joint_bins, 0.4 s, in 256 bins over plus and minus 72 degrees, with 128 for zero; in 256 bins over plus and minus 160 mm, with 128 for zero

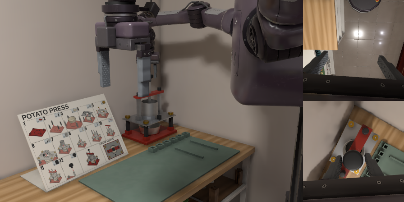R joints 107 61 -123 40 -80 6 -20, 475 -692 320, -1 -24 -97, -100 3 1, 50. L joints 167 51 -144 123 -81 41 -165, 377 278 482, 0 0 -100, -78 62 0, 110. Torso joints 929. Base. Camera 232 876 615, 14 -96 -26, -99 -14 -1

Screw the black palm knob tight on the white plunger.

128 127 128 127 128 129 128 98 128 128 128 128 128 128 128 255 128 128 128 128
